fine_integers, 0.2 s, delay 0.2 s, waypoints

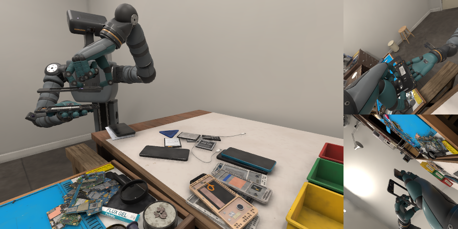R 544 127 231, 41 27 87, 68 55 -49, 30, tips 55 104 74, 27 144 97, 5 153 102, -18 145 98, -40 124 84. L 537 205 223, -2 -1 -100, -53 85 0, 26, tips 16 -19 107, 16 -75 108, 6 -45 63, -10 -42 56, -22 -41 51. Camera 1017 419 269, -97 2 -24, 2 100 1
54439,12678,23089,-4582,2664,-8842,2973,5495,10373,7427,2710,14361,9696,451,15331,10197,-1757,14462,9757,-4004,12418,8392,53688,20542,22310,8527,-29986,45,2625,1648,-1854,10731,1621,-7468,10806,616,-4490,6305,-1004,-4204,5617,-2160,-4130,5113

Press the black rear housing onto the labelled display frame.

54448,12738,23079,-4581,2649,-8840,2998,5487,10374,7443,2722,14323,9726,472,15329,10186,-1757,14455,9739,-4003,12435,8396,54699,19966,19414,8266,-30187,1,1053,1686,-2833,10375,1770,-6340,10370,617,-4493,6298,-1016,-4227,5582,-2090,-4039,5186
